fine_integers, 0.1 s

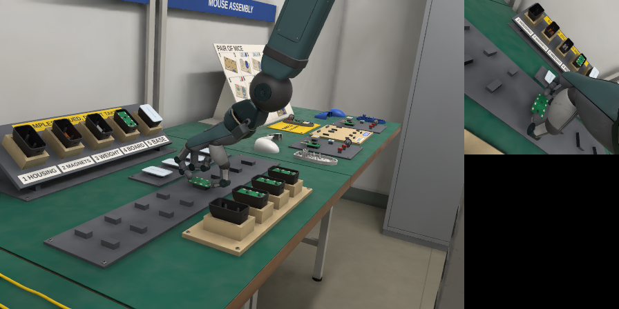R 75 -588 12, 0 -4 -100, 0 -100 4, 28, tips 16 16 108, 17 75 108, 7 44 68. Base. Camera 767 -168 310, -85 -44 -28, -48 88 8
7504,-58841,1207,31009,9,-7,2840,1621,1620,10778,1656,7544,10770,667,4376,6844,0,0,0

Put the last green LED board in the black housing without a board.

7481,-58778,1874,31012,7,-8,1343,1613,1883,10731,1704,7144,10679,666,4373,6676,16,0,2
